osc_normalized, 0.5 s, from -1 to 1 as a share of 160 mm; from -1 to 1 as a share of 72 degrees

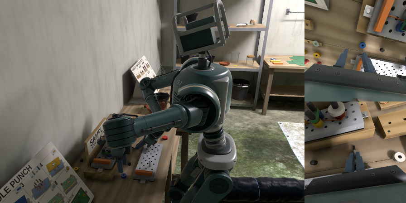R 347 -59 18, 71 -2 -71, -1 -100 2, 7. L 353 200 87, 0 0 -100, 0 -100 0, 43. Base. Camera 50 1035 781, 17 -90 -40, -98 -18 -2

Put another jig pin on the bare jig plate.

[-0.042, 0.091, 0.260, -0.002, 0.209, 0.020, 1.00, 0.000, 0.000, 0.000, 0.000, 0.000, 0.000, 0.23, 0.000, 0.000, 0.000]
